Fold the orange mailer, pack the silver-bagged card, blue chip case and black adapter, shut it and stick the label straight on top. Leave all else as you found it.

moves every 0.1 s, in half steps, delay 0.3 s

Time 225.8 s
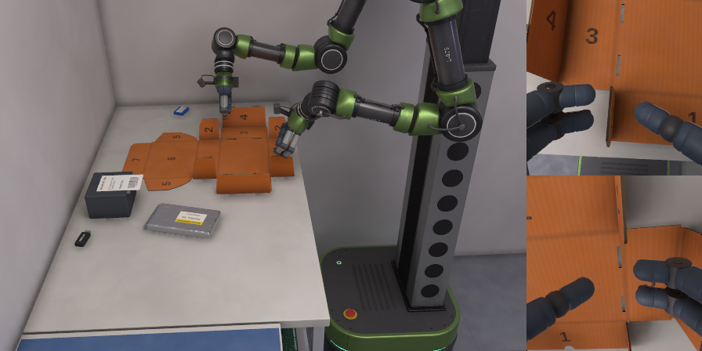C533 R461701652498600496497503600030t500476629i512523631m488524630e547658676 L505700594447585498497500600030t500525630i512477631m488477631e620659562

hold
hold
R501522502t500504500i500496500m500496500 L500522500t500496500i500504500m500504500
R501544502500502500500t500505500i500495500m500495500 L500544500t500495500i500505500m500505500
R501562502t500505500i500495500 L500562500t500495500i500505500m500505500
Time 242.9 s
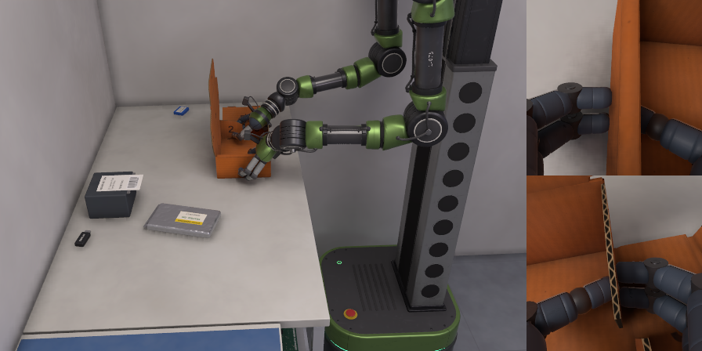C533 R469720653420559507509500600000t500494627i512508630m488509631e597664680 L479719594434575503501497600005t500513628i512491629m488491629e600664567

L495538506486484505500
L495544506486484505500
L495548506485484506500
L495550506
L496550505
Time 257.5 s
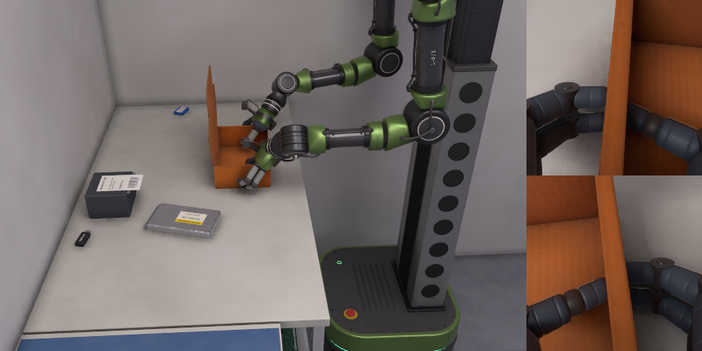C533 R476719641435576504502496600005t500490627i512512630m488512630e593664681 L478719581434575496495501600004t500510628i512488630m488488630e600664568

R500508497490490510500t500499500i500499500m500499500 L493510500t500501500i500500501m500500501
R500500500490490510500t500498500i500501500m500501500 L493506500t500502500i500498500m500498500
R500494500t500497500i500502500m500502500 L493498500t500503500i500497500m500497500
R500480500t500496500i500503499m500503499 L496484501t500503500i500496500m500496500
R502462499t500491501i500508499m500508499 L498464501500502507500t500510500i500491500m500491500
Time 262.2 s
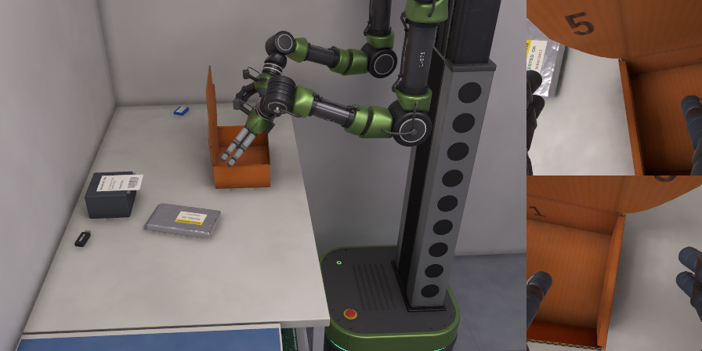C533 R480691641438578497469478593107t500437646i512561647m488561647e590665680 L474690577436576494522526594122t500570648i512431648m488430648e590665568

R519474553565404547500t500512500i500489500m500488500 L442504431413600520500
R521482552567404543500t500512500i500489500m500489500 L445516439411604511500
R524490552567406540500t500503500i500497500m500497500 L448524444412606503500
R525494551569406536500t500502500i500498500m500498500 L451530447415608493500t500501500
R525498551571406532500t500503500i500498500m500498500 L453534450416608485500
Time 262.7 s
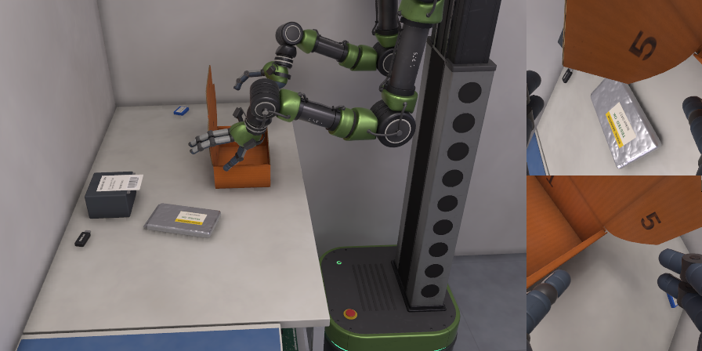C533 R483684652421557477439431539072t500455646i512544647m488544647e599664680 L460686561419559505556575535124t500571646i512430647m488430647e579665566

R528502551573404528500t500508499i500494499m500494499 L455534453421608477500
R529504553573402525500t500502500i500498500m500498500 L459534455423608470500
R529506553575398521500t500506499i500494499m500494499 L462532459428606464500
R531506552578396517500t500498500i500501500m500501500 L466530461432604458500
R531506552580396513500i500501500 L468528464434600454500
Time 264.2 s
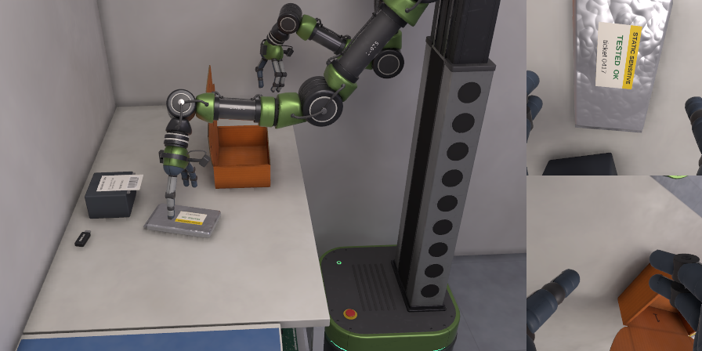C533 R500687681491597477568489428060t500461645i512538646m488538646e597664677 L442702540501600500477500403126t500572646i512429647m488429647e532647563

hold
R506500508512484496500
hold
hold
hold
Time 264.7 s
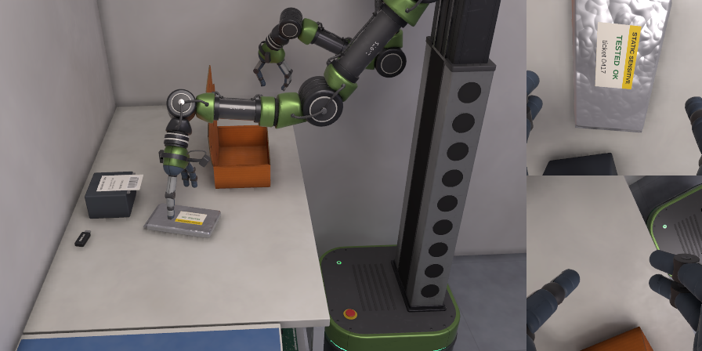C533 R504688687506599512594499467060t500461645i512538646m488538646e598664679 L442702540501600500477500403126t500572646i512429647m488429647e532647564

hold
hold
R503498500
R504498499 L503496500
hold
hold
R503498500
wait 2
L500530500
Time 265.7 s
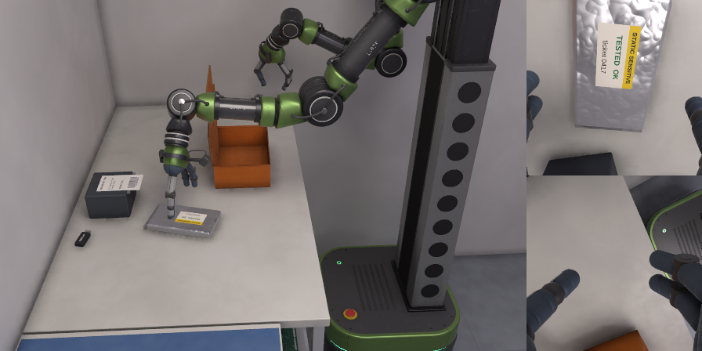C533 R505688688506599513595498468060t500461645i512538646m488538646e599664679 L442702540501600500477500403126t500572646i512429647m488429647e532647564

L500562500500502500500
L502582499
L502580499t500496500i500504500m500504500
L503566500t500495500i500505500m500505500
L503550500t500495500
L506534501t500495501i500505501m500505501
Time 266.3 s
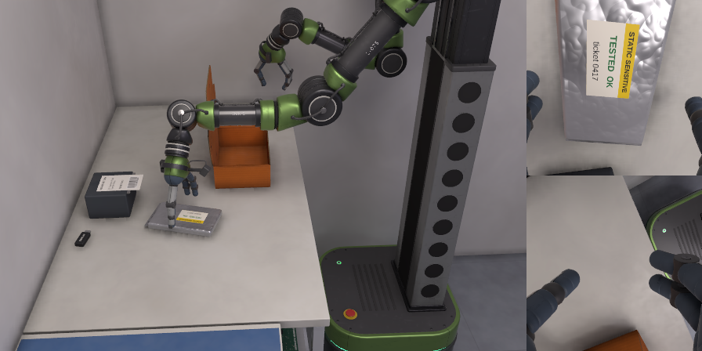C533 R505688688506599513595498468060t500461645i512538646m488538646e599664679 L442711540501600500476500403126t500572646i512429647m488429647e532647563

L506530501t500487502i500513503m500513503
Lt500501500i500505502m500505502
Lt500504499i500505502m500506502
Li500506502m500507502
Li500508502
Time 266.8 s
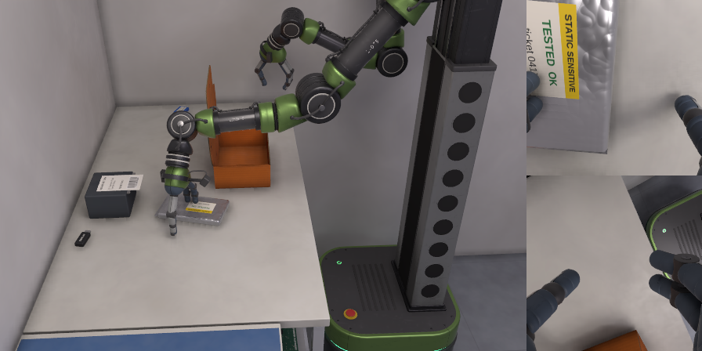C533 R505688688506599513595499468060t500461645i512538646m488538646e598664679 L441716540501600504476504403113t500560647i512431645m488430645e530645562

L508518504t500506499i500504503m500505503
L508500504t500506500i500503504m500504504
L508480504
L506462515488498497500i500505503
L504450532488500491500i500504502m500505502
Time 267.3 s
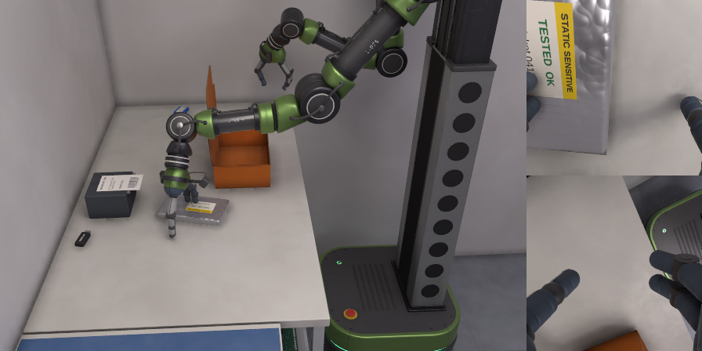C533 R505688688506599513595499468060t500461645i512538646m488538646e598664679 L441716539501600505475505403125t500569645i512428645m488428645e529645562

L500454564489500486500i500501500m500501500
L500472590492498479500i500498499m500498499
L501496579494498482500i500497498m500496498
L504518549495498486500
L506536518i500498499
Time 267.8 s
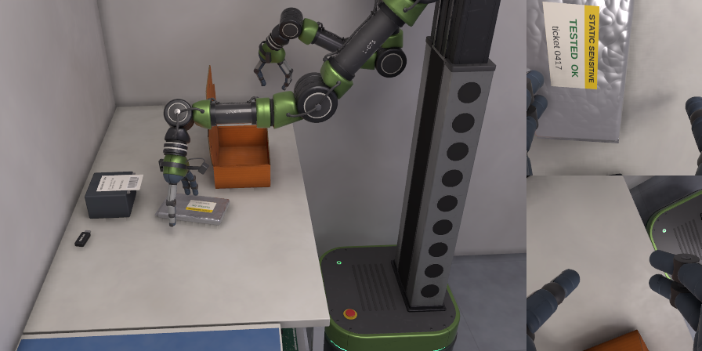C533 R505688688506599513595498468060t500461645i512538646m488538646e598664679 L442710545506600499476501403123t500573646i512432648m488433648e529645565

L508546504t500496500i500503500m500503500
L509546498i500505500m500505500
L509538498t500496500
L507524500i500501500m500501500
Lt500491502i500506501m500506501
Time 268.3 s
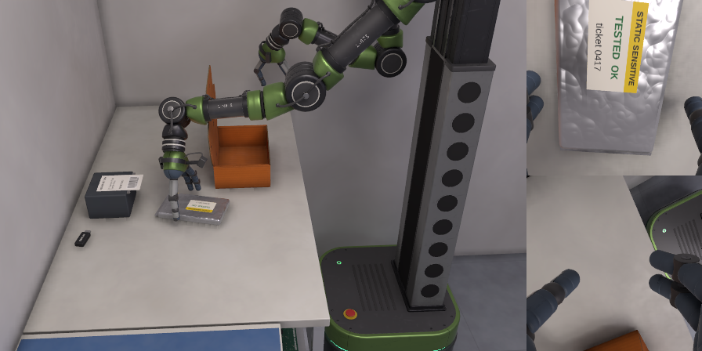C533 R505688688506599513595498468060t500461645i512538646m488538646e599664679 L442715553514599496477500403122t500570646i512432647m488431647e523640570

Lt500498500i500501500m500501500
L503502500t500492501i500507501m500507501
Lt500503498i500497499m500500499
L502502499500500500500
Lt500505499
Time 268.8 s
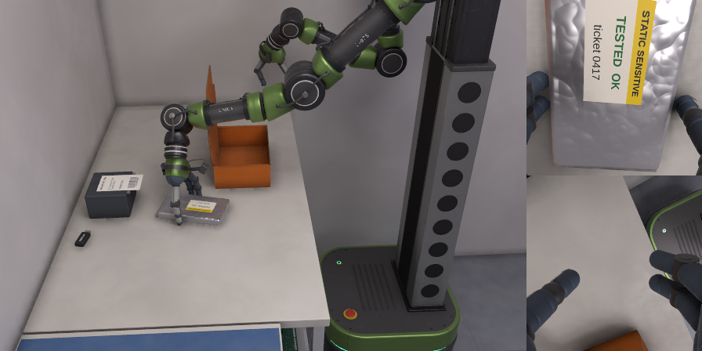C533 R505688688506599513595498468060t500461645i512538646m488538646e599664679 L443719553514599497477500403110t500563647i512438647m488435647e522639570

hold
Lt500495500i500504500m500506501
Lt500488500i500512500m500513501
Lt500491500i500507500m500509501
Lt500497501i500503501m500507502
Lt500491502i500508502m500510502
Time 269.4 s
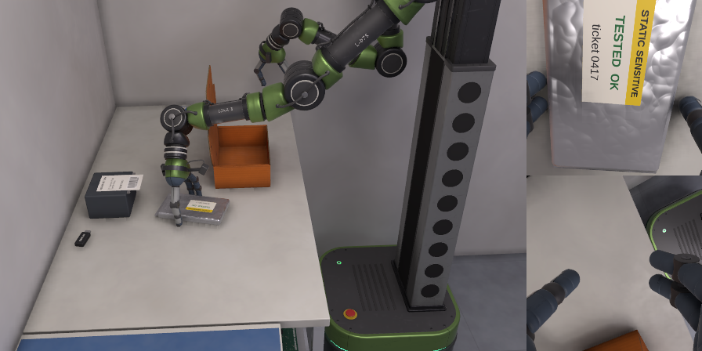C533 R505688688506599513595498468060t500461645i512538646m488538646e599664679 L443719553514599497477501403114t500565646i512436647m488434646e522639570

Lt500482502i500515502m500517502
Lt500482501i500516502m500517502
Lt500481500i500519501m500518501
Li500519500m500519501
Lt500482499i500520500
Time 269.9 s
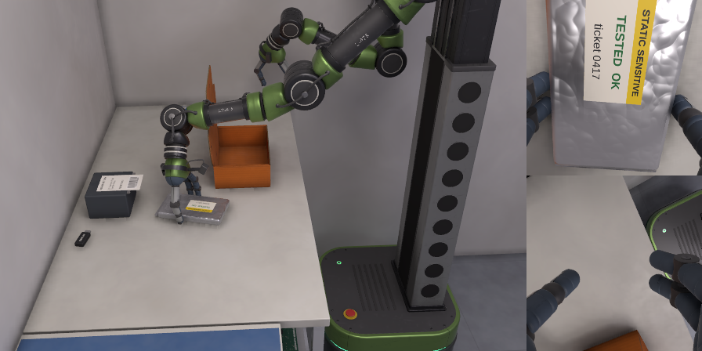C533 R505688688506599513595498468060t500461645i512538646m488538646e599664679 L443719553514599498477501403097t500555647i512441647m488441646e522639570

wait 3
L503490498
L503474498
L503448498
L508426494498498501500i500516501m500515501
L535424464500488500500t500483501m500514501
L569434432500476500500t500484501i500515501
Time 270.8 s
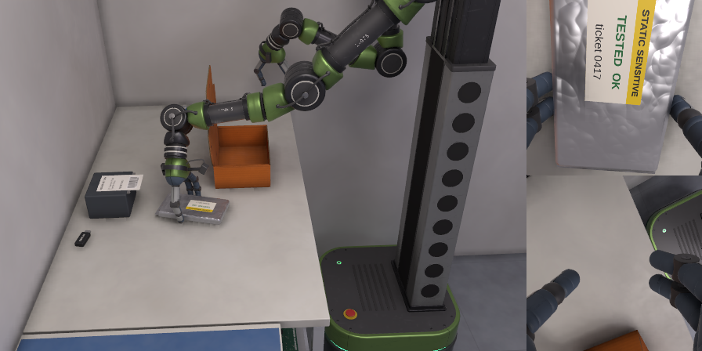C533 R505688688506599513595498468060t500461645i512538646m488538646e599664679 L443718553514599498477501403094t500554646i512444647m488444647e523640569

L600444423500476500500
L620452436t500482501i500516501
L630456471499500498500t500481500i500517500m500515501
L635458504499516498500
L632460544499534498500
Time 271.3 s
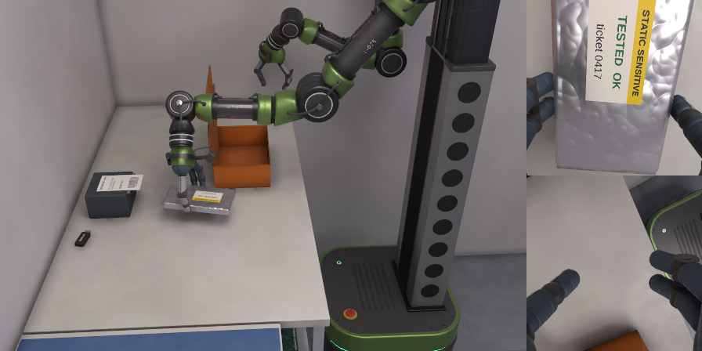C533 R505688688506599513595498468060t500461645i512538646m488538646e599664679 L451706545513599498486500401094t500555646i512444647m488444647e532647566

L624460580500550497500
L605464611500566497500t500481500
L582468634500578497500
L555474648499586498500
L534480659499592498500
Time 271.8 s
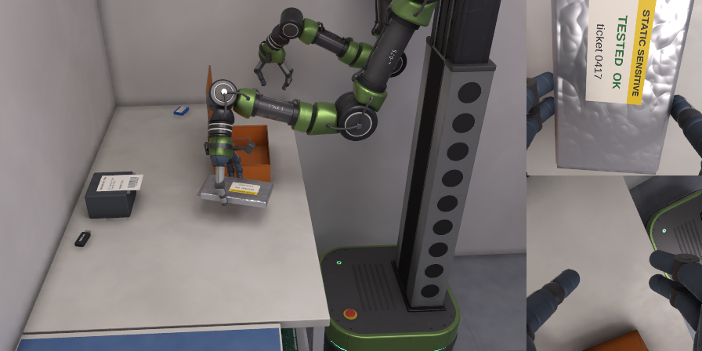C533 R505688688506599513595498468060t500461645i512538646m488538646e599664679 L476698546513599497475500403094t500555646i512444647m488444647e558660567

L513488665500592500500
L498494666502592499500
L484500666502588499500
L474506666502586499500
L463514665502582499500
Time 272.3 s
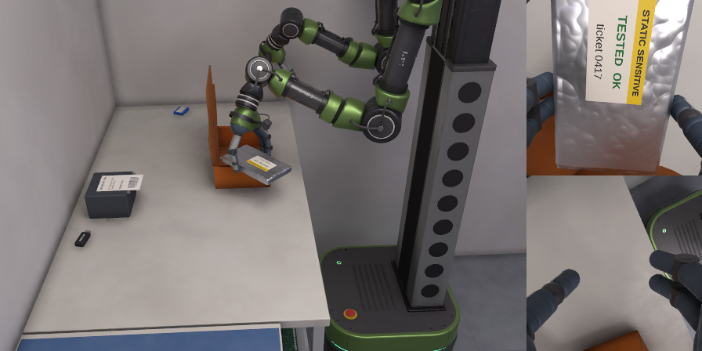C533 R505688688506599513595498468060t500461645i512538646m488538646e598664679 L487694575510599489426499432094t500555646i512444647m488444647e574664571

L457518654503574500500
L466514612503554500500
L482508566
hold
hold
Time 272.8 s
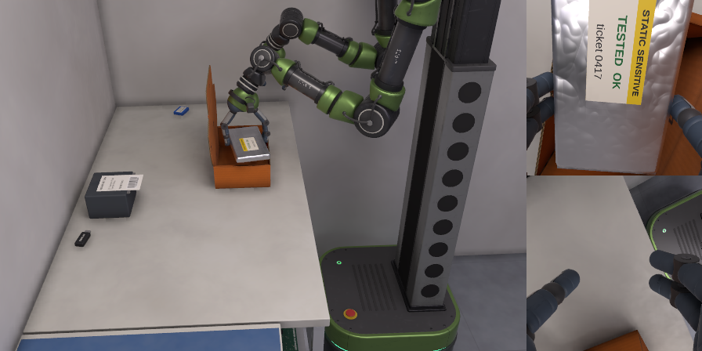C533 R505688688506599513595498468060t500461645i512538646m488538646e598664679 L481695606503599485401501483094t500555646i512444647m488444647e570663577

hold
hold
hold
hold
hold
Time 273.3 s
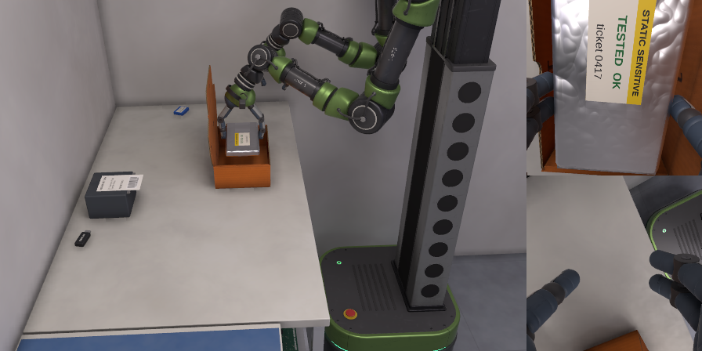C533 R505688688506599513595498468060t500461645i512538646m488538646e598664679 L479697614501599486400501497094t500555646i512444647m488444647e568662580

L499496498
hold
hold
L502498499
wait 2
L504530499
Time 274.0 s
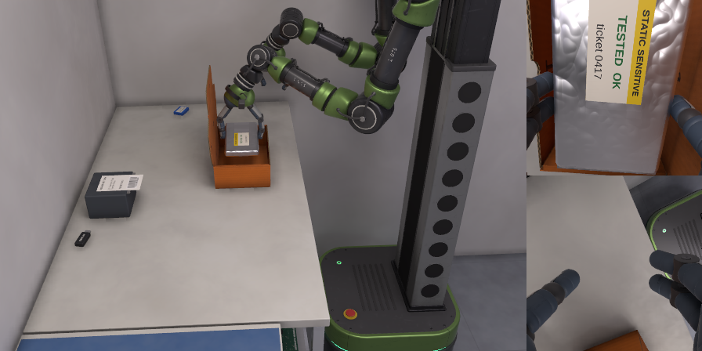C533 R505688688506599513595498468060t500461645i512538646m488538646e598664679 L479697614501599486400501497094t500555646i512444647m488444647e568662580

L504560499500500503500
L504584499
L504586499
L504578499
L502566499
L502548499500500500500
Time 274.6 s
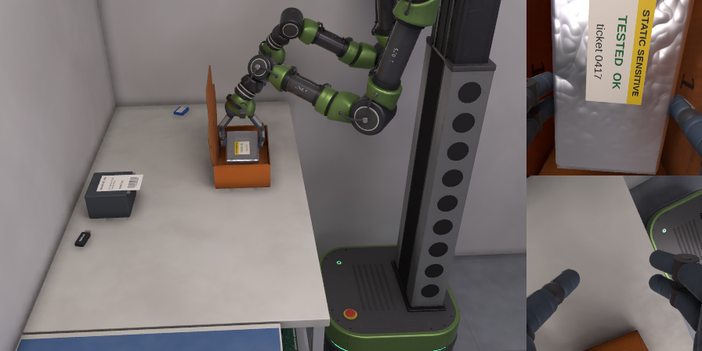C533 R505688688506599513595498468060t500461645i512538646m488538646e598664679 L479706614500599486400500497094t500555646i512444647m488444647e569663579

L502534499t500485501i500513501m500511501
Lt500495500i500504500m500504500
Lt500501500i500499500m500499500
Lt500502500i500498500m500498500
Lt500503500i500497500m500497500
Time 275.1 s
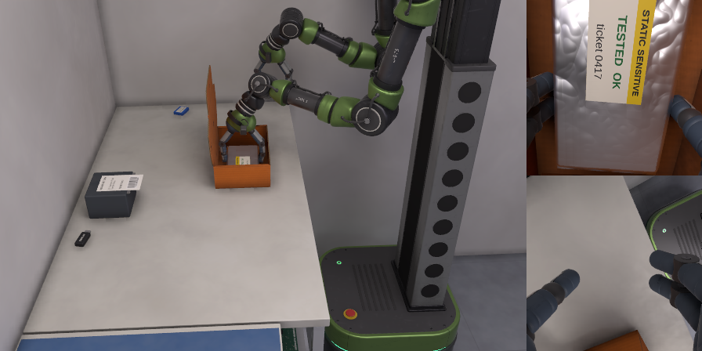C533 R505688688506599513595498468060t500461645i512538646m488538646e598664679 L479718614500599486400500497094t500555646i512444647m488444647e570663578

Lm500497500
Li500498500
Lt500501500
Lm500498500
Li500501500
hold
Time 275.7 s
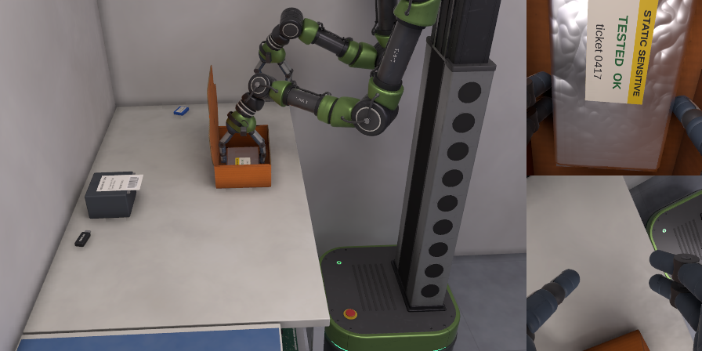C533 R505688688506599513595498468060t500461645i512538646m488538646e598664679 L479718614501599486400500497103t500559645i512440647m488440646e570663578

hold
R453504497 L502470499i500501500m500500501
R405508496501502502500 L502438499
R361512494 L500402500t500499500m500501500
R345512493 L504382492500498500500i500502500m500503500
R341512494503502500500 L521384452505490496500t500495500i500503500m500502500
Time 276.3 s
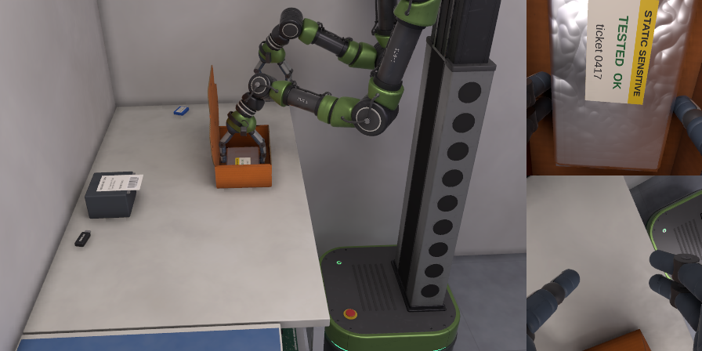C533 R504688688506599513595498468060t500461645i512538646m488538646e597664679 L479718614500599486400500497104t500560645i512440647m488438647e570663578

R344510494 L544398405508482494500t500487501i500509501m500508501
R342508492502502499500 L564416368511474492500t500501500i500500499m500502500
R344506491502502499500 L571426350512472493500t500504500i500498500
R341506491500500497500 L573430344512468493500m500498499
R341506491 L575432342510468497500i500498500
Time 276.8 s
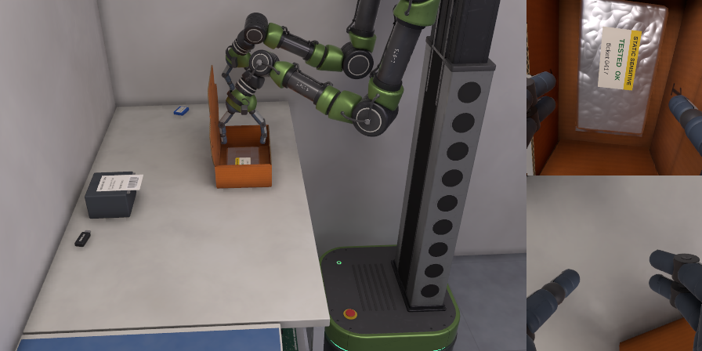C533 R474691687507599514594498466060t500461645i512538646m488538646e569664677 L481697609502599488400501493095t500555646i512444647m488442647e571663576

R342504492 L575432342509466498500
R348504493498498501500 L576432344507464502500
R354500494496496505500 L579432344504462505500
R368500493495496506500 L578436353503462508500
R408498496 L557452393500472507500
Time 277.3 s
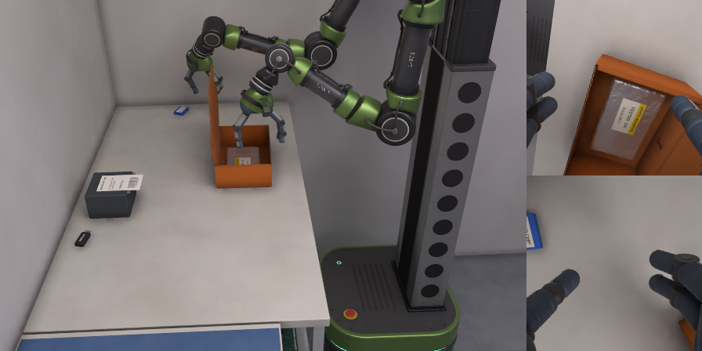C533 R443693685509598514594496466060t500461645i512538646m488538646e539654676 L495683579506600498404505472099t500559646i512442647m488442647e584665569

R449498498 L534472438
hold
L507496492
L504500499499498498500
L503500500
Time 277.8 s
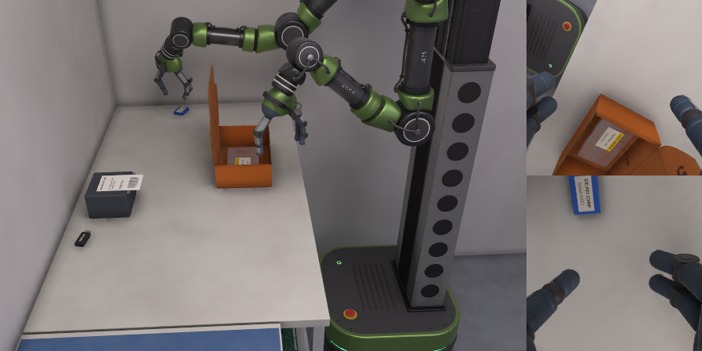C533 R419693684507599513595497468060t500461645i512538646m488538646e518639675 L507672554502600502412502453100t500559646i512442647m488442647e592665568

hold
L502500499
R503508500e500510500 L502510499e497510500
R503524500e500526500 L503526500e497526500
R503542500e500542500 L503542500e497544500
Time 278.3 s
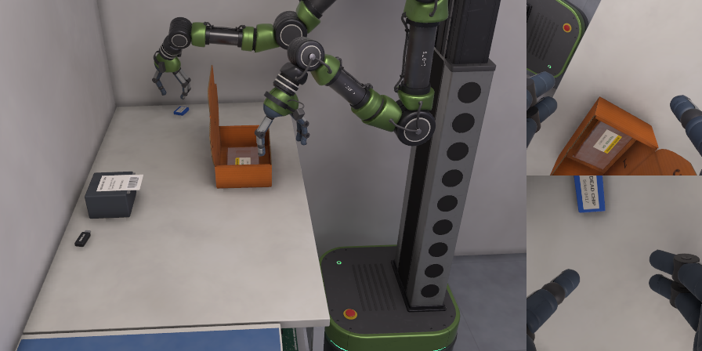C533 R418694684507599512595498468060t500461645i512538646m488538646e518638675 L507672553502600501413503452100t500559646i512442647m488442647e592665568

R503548500e497550500 L501548502e497550500
R503540500e497542500 L500542500e494544499
R503524500 Le496528501
hold
R503502500
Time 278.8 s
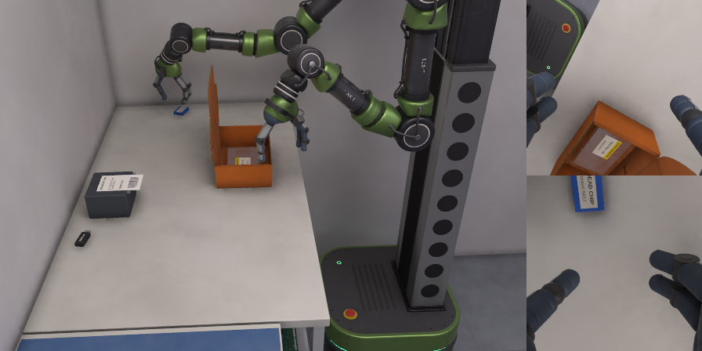C533 R418699684507599512595498468060t500461645i512538646m488538646e518644675 L507677553502600501413503451100t500559646i512442647m488442647e592670568

hold
L503500500
hold
hold
R503498538
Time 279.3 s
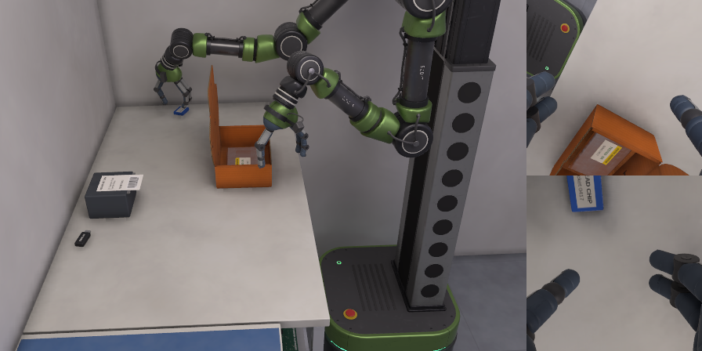C533 R418702684507599512595498468060t500461645i512538646m488538646e518647675 L507681553502600501413503451100t500559646i512442647m488442647e592674568

R503498575
R505496608
R506496612501498502500
R506496585
R506498548
hold
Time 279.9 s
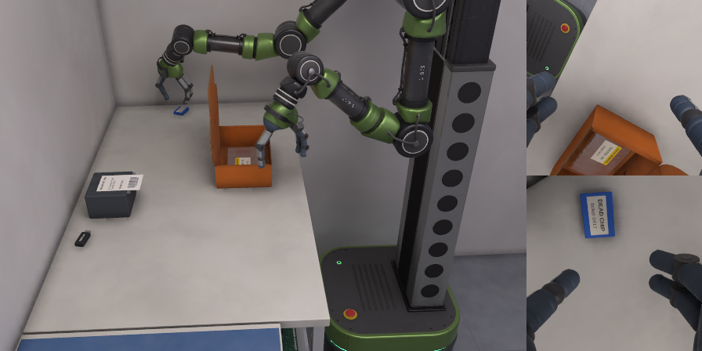C533 R419702695507599512595498468060t500461645i512538646m488538646e518647679 L507681553502600501413503451100t500559646i512442647m488442647e592674568

hold
hold
hold
R499530506500504500500
R498562511500508500500
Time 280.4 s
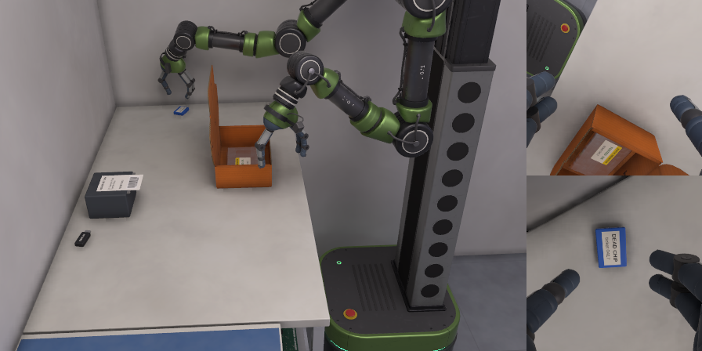C533 R419702704506599513595498469060t500461645i512538646m488538646e519648684 L507681553502600501413503451100t500559646i512442647m488442647e592674568

R501582512
R503580510t500504500i500496500m500496500
R506564508t500505500i500495500m500495500
R506548505
R505530504i500498500m500498500
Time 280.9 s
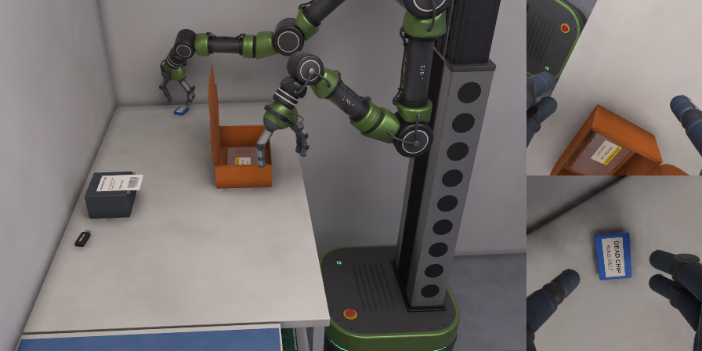C533 R419711705507599513594498466060t500461645i512538646m488538646e518646684 L507681553502600501413503451100t500559646i512442647m488442647e592674568

Rt500507499i500495499m500495499
R503504500t500502500i500498500m500498500
Rt500506499i500495500m500495500
Rt500497501i500501501m500501501
hold
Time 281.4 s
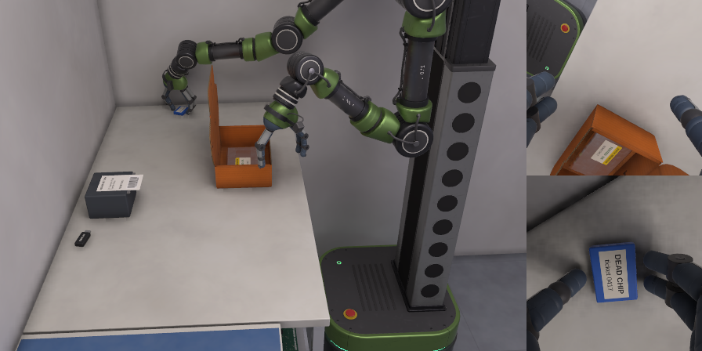C533 R419719706507599513594498465046t500468645i512532646m488532646e516645685 L507681553502600501413503451100t500559646i512442647m488442647e592674568

Rt500503501i500497500m500497501
Rt500511500i500489500m500489501
hold
Rt500502499i500498499m500496499
Rt500504498i500496498m500497498
Rt500508497i500494498m500496498
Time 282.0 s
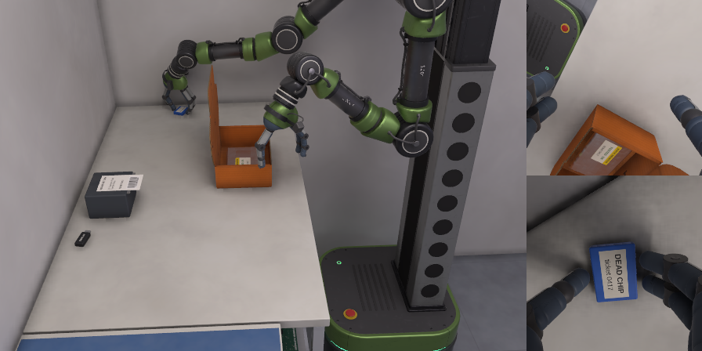C533 R419719706507599512594498465040t500472646i512528647m488531647e516645685 L507681553502600501413503451100t500559646i512442647m488442647e592674568

hold
Rm500494499
Ri500493498
hold
hold
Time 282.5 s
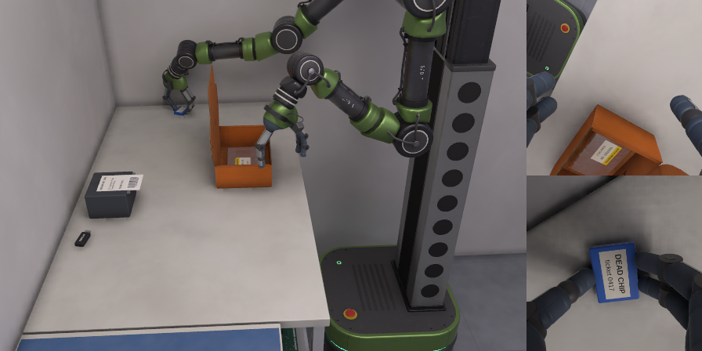C533 R419719706507599512594498465034t500475645i512526646m488527646e516645685 L507681553502600501413503451100t500559646i512442647m488442647e592674568

R503488500
R503474500
R503448500t500506499i500494499m500496500
R508430494500502500500t500504499i500495499m500497500
R540432470500512500500
R579444439500522500500
R614458415500532500500t500505499
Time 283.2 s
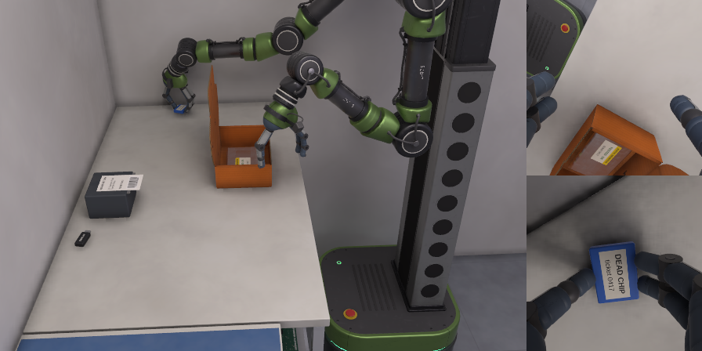C533 R419716706506599513594498465034t500475645i512525646m488527646e517646685 L507681553502600501413503451100t500559646i512442647m488442647e592674568

R633462401500536500500t500506499i500494499m500496499
R643462397500538500500t500507498m500494499
R645464393499536498500
R643464391499534498500t500507498i500495499m500492498
R640464386499530498500
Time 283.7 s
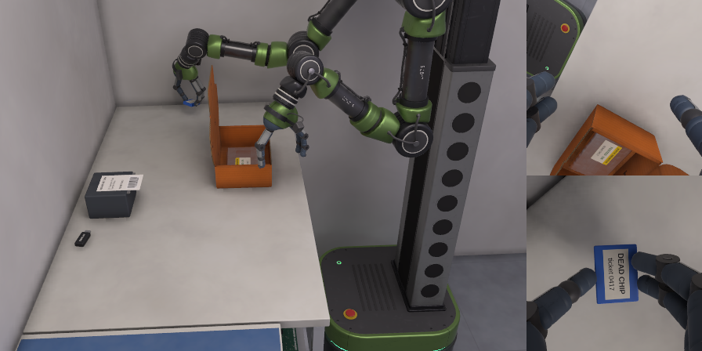C533 R433705695507599512588499453031t500476645i512523646m488527647e531657679 L507681553502600501413503451100t500559646i512442647m488442647e592674568

R635466380499524498500t500506499
R626468371500516497500
R610474359500506497500
R590480346500494497500
R566488334500482497500
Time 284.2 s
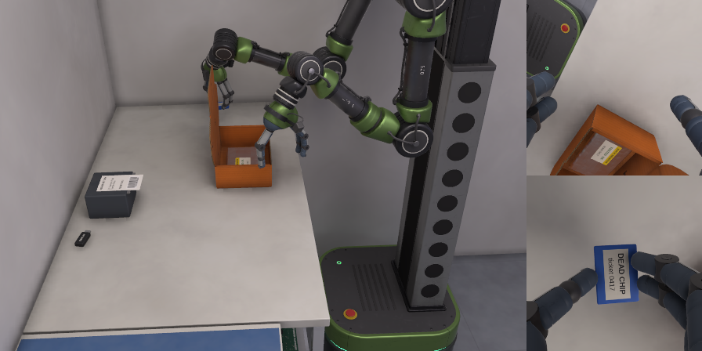C533 R460698673509599509576499435031t500477644i512523646m488527646e550667672 L507681553502600501413503451100t500559646i512442647m488442647e592674568

R546498327499472498500
R531506323499466498500
R522514329499464498500
R514512375499474498500
R509508428
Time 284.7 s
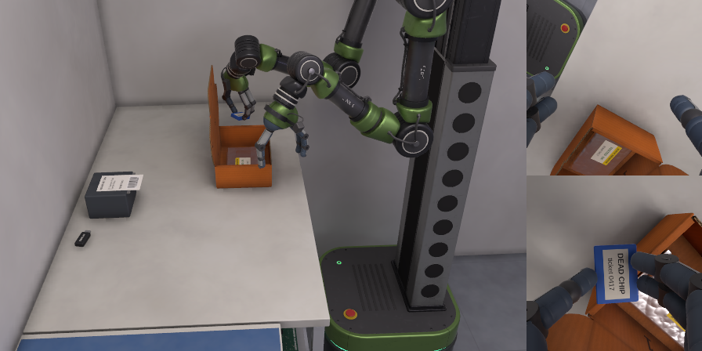C533 R477695643509599511579499439031t500477645i512522646m488527646e558669664 L507681553502600501413503451100t500559646i512442647m488442647e592674568

R504502472498494501500
hold
hold
hold
hold
